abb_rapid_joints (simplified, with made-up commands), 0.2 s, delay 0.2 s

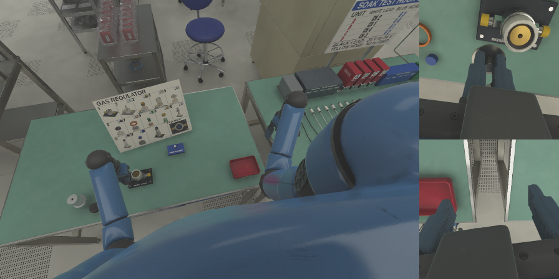R joints 43 11 100 0 -111 -43, 385 -496 177, 0 0 -100, 0 -100 0, 94. L joints 3 4 96 0 -100 -13, 464 235 108, 0 0 -100, -17 -98 0, 12. Torso joints 828. Base. Camera 91 -26 916, 45 -19 -87, -39 -92 0
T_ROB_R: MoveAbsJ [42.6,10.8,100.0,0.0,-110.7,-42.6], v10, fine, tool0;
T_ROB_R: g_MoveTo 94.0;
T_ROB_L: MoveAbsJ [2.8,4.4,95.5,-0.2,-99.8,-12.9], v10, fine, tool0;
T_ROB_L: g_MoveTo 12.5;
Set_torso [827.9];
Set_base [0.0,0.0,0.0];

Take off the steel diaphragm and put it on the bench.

T_ROB_R: MoveAbsJ [42.6,10.8,99.8,0.0,-110.7,-42.6], v10, fine, tool0;
T_ROB_L: MoveAbsJ [11.5,0.7,90.2,-0.4,-90.7,-21.6], v300, fine, tool0;
T_ROB_L: g_MoveTo 0.0;
